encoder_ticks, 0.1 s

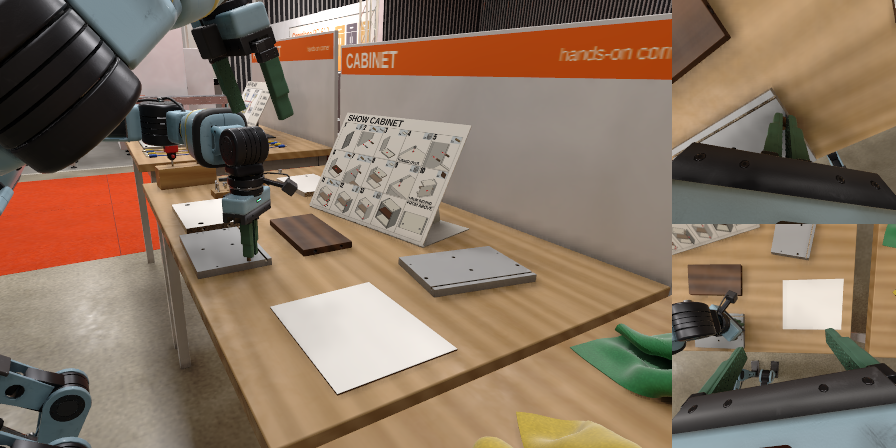R joints 152 61 -78 111 104 -104 41, 472 -299 1094, 33 7 -94, 21 -98 0, 110. L joints 122 -5 -93 71 89 -87 32, 508 -100 800, 0 0 -100, -71 -70 0, 6. Torso joints 304. Base. Camera 273 -886 1139, 45 83 -33, 88 -48 1
3779,2737,1161,3306,3233,869,2518,110,3435,1987,991,2860,3063,1057,2407,6,304,0,0,2048

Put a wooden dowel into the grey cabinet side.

3778,2736,1160,3304,3232,869,2516,110,3425,1985,985,2855,3056,1064,2404,0,303,0,0,2048
